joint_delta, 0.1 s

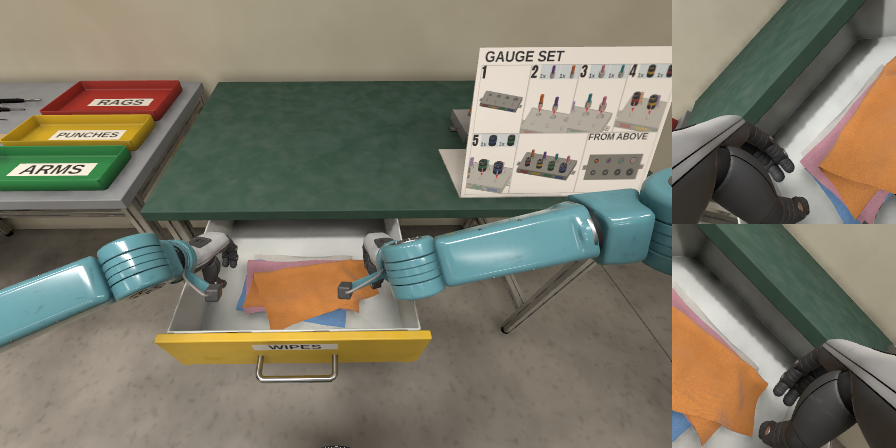R joints 90 28 -111 117 30 -75 101, 472 -73 813, 3 0 -100, 100 7 3, 30, tips 15 25 124, 21 69 125, 4 69 125. L joints 46 56 -59 123 25 -68 58, 476 221 812, 4 0 -100, -99 13 -4, 29, tips 15 -25 124, 21 -69 125, 4 -69 125. Torso joints 260. Base. Head 0 49. Camera 166 0 1311, 66 0 -75, 0 -100 0

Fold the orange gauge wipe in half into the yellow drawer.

R500500500500500500500501t500500500m500500500 L501502496499506514484503t500503500i500497500m500497500
